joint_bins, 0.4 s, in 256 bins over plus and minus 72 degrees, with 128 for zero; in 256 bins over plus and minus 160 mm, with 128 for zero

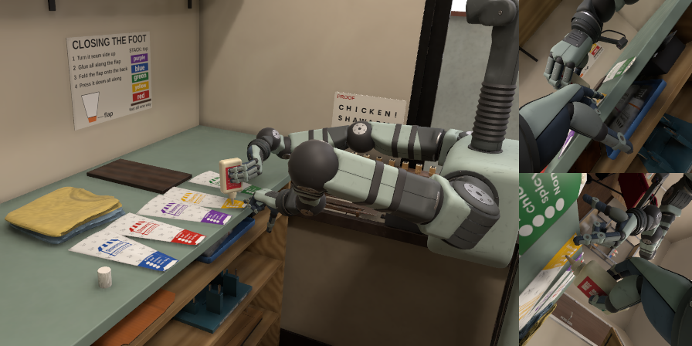R joints 93 6 46 33 -61 -51 -121, 629 74 880, 55 80 -24, -82 57 2, 23, tips 12 18 105, 18 54 106, 3 54 106, -11 53 103. L joints 114 33 51 121 18 53 -44, 553 62 783, 48 -15 -86, -82 26 -51, 61, tips 12 10 103, 13 -90 103, 5 -37 63, -9 -34 55. Torso joints 532. Base. Camera 78 1109 1331, 39 -85 -35, -90 -43 4

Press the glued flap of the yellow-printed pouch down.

128 128 128 128 128 128 128 26 128 128 128 128 128 128 128 128 128 128 128 128 130 129 130 129 132 127 131 190 128 128 128 128 128 128 128 128 128 128 128 128 128 128 128 128
